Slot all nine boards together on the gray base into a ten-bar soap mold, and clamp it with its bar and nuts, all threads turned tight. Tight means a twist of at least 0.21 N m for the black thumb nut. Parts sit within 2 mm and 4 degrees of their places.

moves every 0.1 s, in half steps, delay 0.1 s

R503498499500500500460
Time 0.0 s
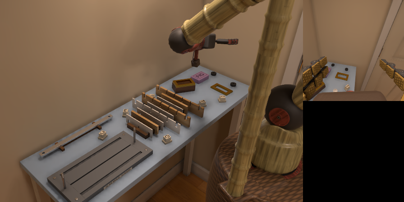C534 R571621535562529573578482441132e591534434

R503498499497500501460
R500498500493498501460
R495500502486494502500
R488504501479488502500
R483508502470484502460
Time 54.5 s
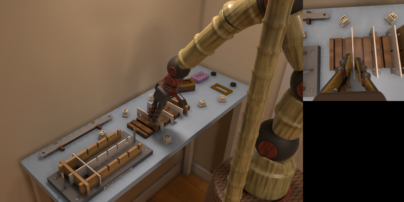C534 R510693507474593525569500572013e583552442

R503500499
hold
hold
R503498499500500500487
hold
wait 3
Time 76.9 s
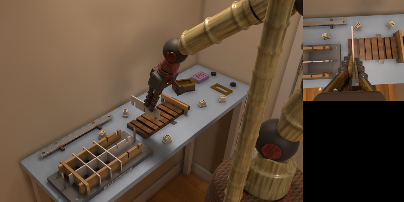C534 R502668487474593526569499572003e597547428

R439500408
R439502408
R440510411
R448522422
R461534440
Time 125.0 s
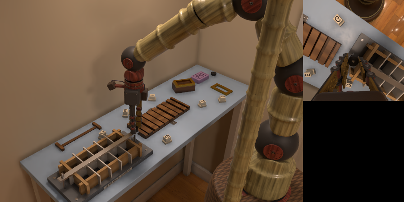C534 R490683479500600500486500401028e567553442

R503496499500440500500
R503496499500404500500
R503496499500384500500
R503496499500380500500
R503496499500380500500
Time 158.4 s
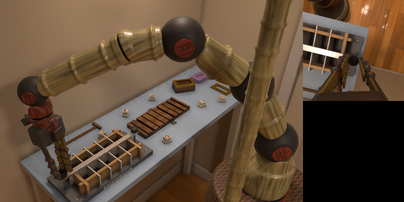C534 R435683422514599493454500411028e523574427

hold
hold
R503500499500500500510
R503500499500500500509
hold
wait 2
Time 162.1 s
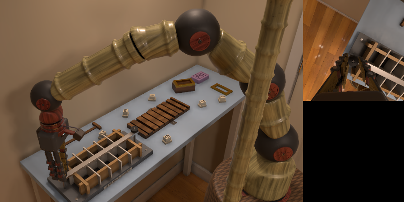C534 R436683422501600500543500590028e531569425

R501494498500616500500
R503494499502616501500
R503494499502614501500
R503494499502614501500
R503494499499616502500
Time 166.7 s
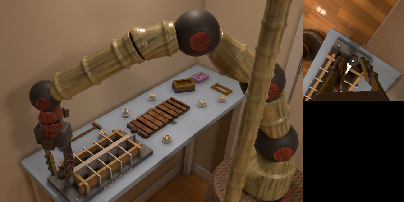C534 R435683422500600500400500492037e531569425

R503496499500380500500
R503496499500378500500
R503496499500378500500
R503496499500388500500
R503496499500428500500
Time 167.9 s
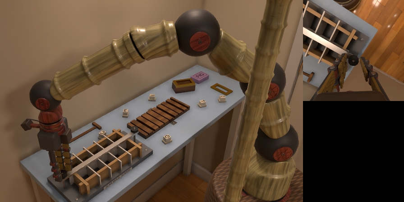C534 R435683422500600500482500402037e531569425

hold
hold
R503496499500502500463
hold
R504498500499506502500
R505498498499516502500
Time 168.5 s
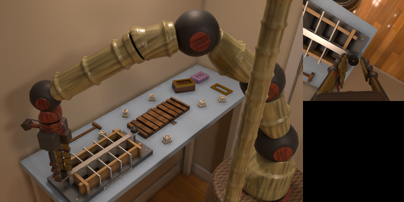C534 R435683422500600500481500402036e531569425

R504496497500554500500
R503494499500594500500
R503494499500616500500
R503494499500620500500
R503494499500620500500
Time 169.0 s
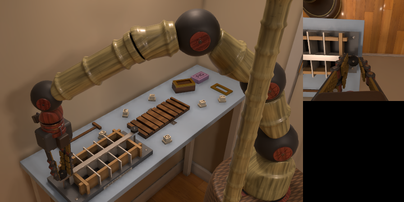C534 R435683422500600500422500438028e531569425

R503494499500622500500
R503494499500622500500
R503494499500620500500
R503494499500620500500
R503494499500620500500
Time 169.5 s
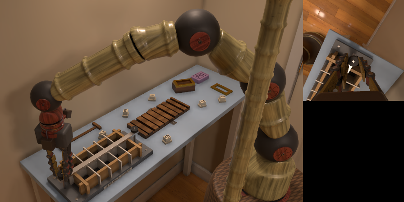C534 R435683422500600500409500541028e531569425

R503494499500620500500
R503494499500620500500
R503494499500620500500
R503494499500622500500
R504494497499622502500
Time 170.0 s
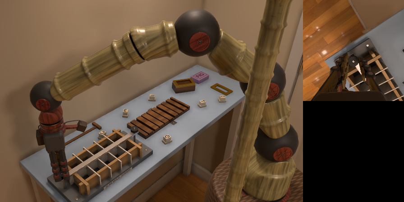C534 R435683422500600500495500600028e531569425

R504494497499620502500
R504494497500620500500
R503494499500620500500
R503494499499620502500
R503494499499620502500
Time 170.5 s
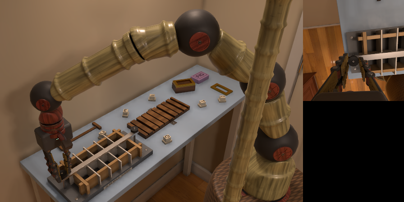C534 R436684422500600500587500550028e531569425

R503494499500622500500
R503494499499622502500
R503494499499620502500
R503494499500620500500
R503494499500620500500
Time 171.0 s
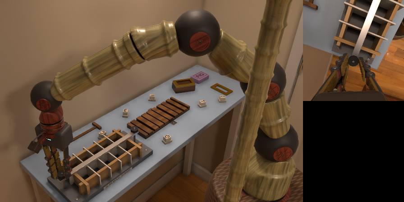C534 R436684422500600500584500446028e531569425

R503494499500612500500
R503494499500572500500
R503494499500528500500
hold
hold
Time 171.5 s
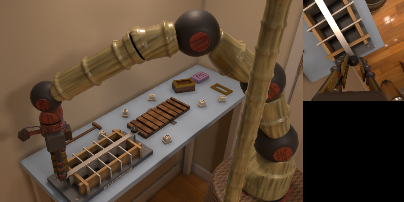C534 R436684422500600500534500406028e531569425

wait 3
R503492499
hold
hold
R503492499500498500510
R503492499500496500509
R503492499500490500500
R503494499500476500500
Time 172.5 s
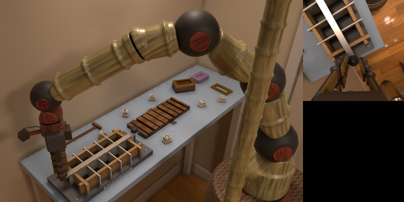C534 R435683422500600500537500407034e532569425

R503500499500440500500
R503500499500404500500
R503498499500384500500
R504496500500380500500
R504496500500380500500
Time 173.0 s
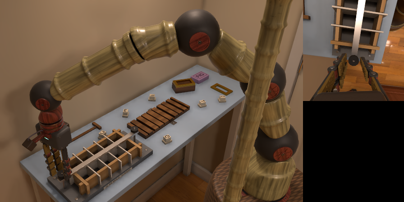C534 R435683422500600500593500464037e531569425

R503496499500382500500
R503496499500382500500
R503496499500380500500
R503496499500380500500
R503496499500380500500
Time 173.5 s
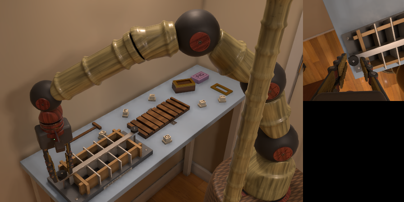C534 R435683422500600500575500566037e531569425

R503496499500380500500
R503496499500380500500
R503496499500380500500
R503496499500380500500
R503496499500382500500
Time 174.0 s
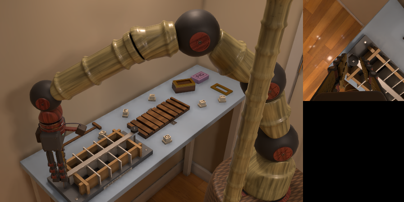C534 R435683422500600500475500597037e531569425

R503496499500382500500
R503496499500380500500
R503496499499380502500
R503496499499380502500
R503496499502380501500
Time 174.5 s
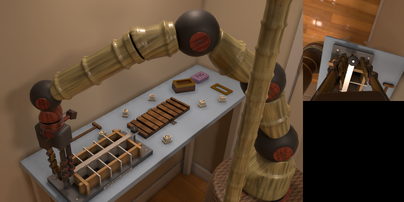C534 R435683422500600499403500523037e531569425

R503496499502380501500
R504498497500382500500
R504498500500382500500
R503496499500380500500
R503494499500380500500
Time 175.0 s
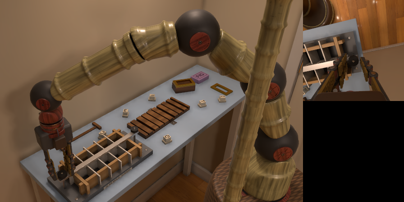C534 R435683422500600500434500424037e531569425

R503496499500388500500
R503496499500428500500
Re489498499
hold
hold
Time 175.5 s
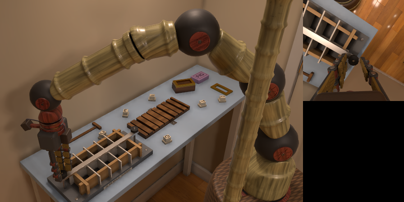C534 R435683422500600500482500402037e531568425

R503498499500502500463
R504498497500504500500
R505498498500508500500
R503496499499516502500
R503496499499554502500
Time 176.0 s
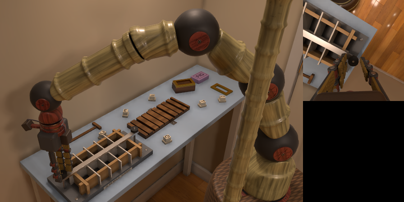C534 R435683422500600500476500403035e531568425

R503496499500594500500
R503496499500616500500
R503496499500620500500
R504496500500620500500
R504496500500620500500
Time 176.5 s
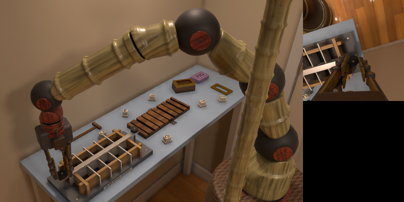C534 R435683422500600500406500466028e531568425

R504496500500622500500
R503496499500622500500
R504496497500620500500
R504496497500620500500
R504496497498620499500
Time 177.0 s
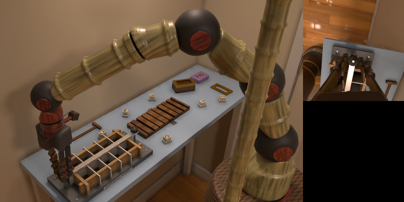C534 R435683422500600500427500569028e531568425

R504496497498620499500
R504496497500620500500
R504496497500620500500
R504496497499622502500
R504496497499622502500
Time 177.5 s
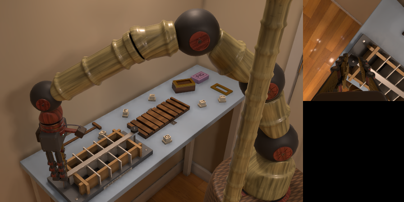C534 R436683422500600500528500596028e531568425

R504496497499620502500
R503496499498620499500
R503496499497620501500
R503496499499620502500
R503496499499620502500
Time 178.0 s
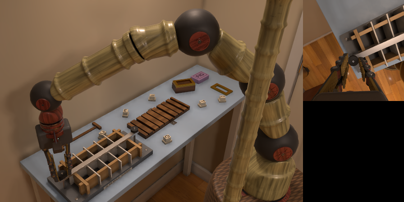C534 R436683422500600500598500519028e531569425

R503496499499622502500
R503496499500622500500
R503496499500620500500
R503496499500620500500
R503496499500612500500
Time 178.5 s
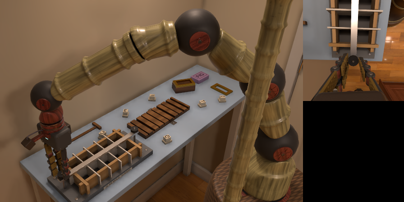C534 R436683422500600500562500421028e531569425

R503496499500572500500
hold
R503496499500504500500
hold
R503496499500500500510
R503496499500498500509
R503496499500496500500
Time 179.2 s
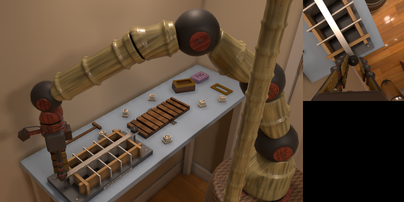C534 R436683422500600500534500406028e531569425

R503496499500490500500
R503496499500478500500
R503496499500440500500
R503496499500402500500
R503498499500384500500
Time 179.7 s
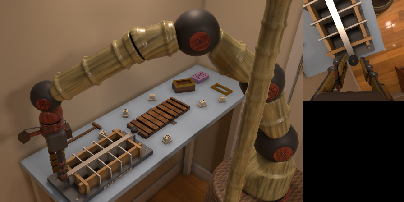C534 R435683422500600500562500421037e531569425

R504498500500382500500
R504496500500380500500
R503494499500380500500
R503496499500380500500
R503498499500380500500
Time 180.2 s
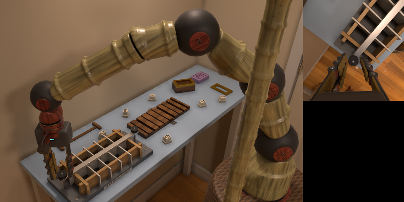C534 R435683422500600500598500518037e531569425

R503498499500380500500
R503496499500382500500
R503496499500382500500
R503496499500380500500
R503496499500380500500
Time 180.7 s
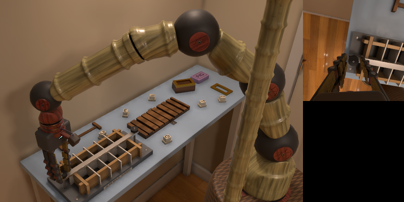C534 R435683422501600500530500595037e531569425

R503496499500380500500
R503496499500380500500
R503496499500380500500
R505496498500382500500
R505496498499382502500
